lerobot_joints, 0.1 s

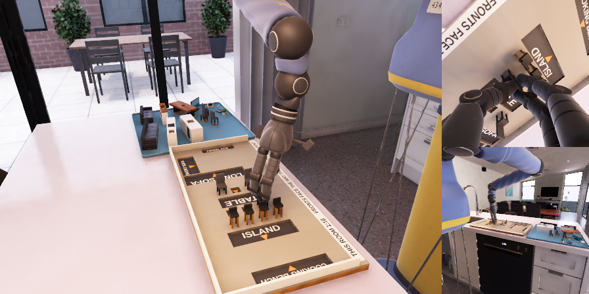R joints 92 16 -108 108 -67 -20 133, 718 82 68, 28 9 -95, 64 72 26, 0, tips 0 -9 176, 15 11 179, -15 5 178. Torso joints 848. Base. Camera 992 678 515, -25 -86 -45, -96 29 -3
{"j1.pos": 92.5, "j2.pos": 16.1, "j3.pos": -108.2, "j4.pos": 108.1, "j5.pos": -67.3, "j6.pos": -20.0, "j7.pos": 132.8, "grip.pos": 0, "thumb_x.pos": 0.0, "thumb_y.pos": -8.8, "thumb_z.pos": 176.5, "index_x.pos": 15.2, "index_y.pos": 10.5, "index_z.pos": 178.8, "middle_x.pos": -15.2, "middle_y.pos": 5.3, "middle_z.pos": 177.6, "t1.pos": 848.3, "forward.pos": 0.0, "left.pos": 0.0, "turn_left.pos": 0.0}

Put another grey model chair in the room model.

{"j1.pos": 92.4, "j2.pos": 16.1, "j3.pos": -108.2, "j4.pos": 108.0, "j5.pos": -67.3, "j6.pos": -20.0, "j7.pos": 132.7, "grip.pos": 1, "thumb_x.pos": 0.0, "thumb_y.pos": -13.8, "thumb_z.pos": 176.5, "index_x.pos": 15.2, "index_y.pos": 14.5, "index_z.pos": 177.8, "middle_x.pos": -15.2, "middle_y.pos": 10.3, "middle_z.pos": 177.6, "t1.pos": 848.2, "forward.pos": 0.0, "left.pos": 0.0, "turn_left.pos": 0.0}
